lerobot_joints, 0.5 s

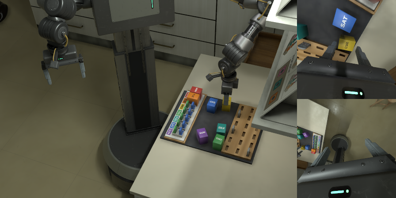R joints 141 27 -135 87 -78 45 136, 542 -327 521, 0 0 -100, 0 -100 0, 110. L joints 83 49 -123 114 -56 -19 34, 395 345 78, 0 0 -100, -90 44 0, 61. Torso joints 876. Base. Camera 1781 -226 1606, -69 10 -71, 22 97 -7
{"right_j1.pos": 141.1, "right_j2.pos": 27.1, "right_j3.pos": -135.1, "right_j4.pos": 86.6, "right_j5.pos": -77.6, "right_j6.pos": 44.7, "right_j7.pos": 136.2, "right_grip.pos": 100, "left_j1.pos": 83.3, "left_j2.pos": 49.1, "left_j3.pos": -123.2, "left_j4.pos": 113.9, "left_j5.pos": -56.0, "left_j6.pos": -18.6, "left_j7.pos": 34.4, "left_grip.pos": 55, "t1.pos": 876.3, "forward.pos": 0.0, "left.pos": 0.0, "turn_left.pos": 0.0}

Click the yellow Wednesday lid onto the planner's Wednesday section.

{"right_j1.pos": 141.2, "right_j2.pos": 27.1, "right_j3.pos": -135.0, "right_j4.pos": 86.7, "right_j5.pos": -77.7, "right_j6.pos": 44.7, "right_j7.pos": 136.3, "right_grip.pos": 100, "left_j1.pos": 79.9, "left_j2.pos": 48.2, "left_j3.pos": -123.2, "left_j4.pos": 110.7, "left_j5.pos": -53.3, "left_j6.pos": -19.8, "left_j7.pos": 32.1, "left_grip.pos": 55, "t1.pos": 876.3, "forward.pos": -0.1, "left.pos": 0.0, "turn_left.pos": 0.0}
